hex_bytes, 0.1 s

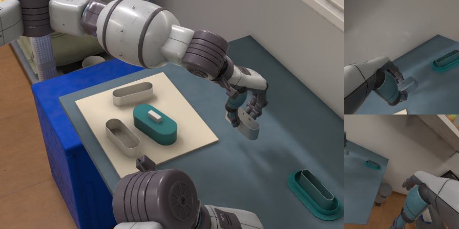R 89 771 463, 0 100 0, 98 0 19, 119, tips 21 -14 152, 30 130 154, 6 130 155. L 176 914 962, -1 100 -1, -83 -1 -55, 25, tips 22 -35 153, 29 -80 154, 6 -80 154. Base. Camera 1025, 0 69 73, 100 0 0

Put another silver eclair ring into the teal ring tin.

8008008008008008000008008008008008008008008008009207BA8027FF80B819E9E800800800800800800800800800800800800
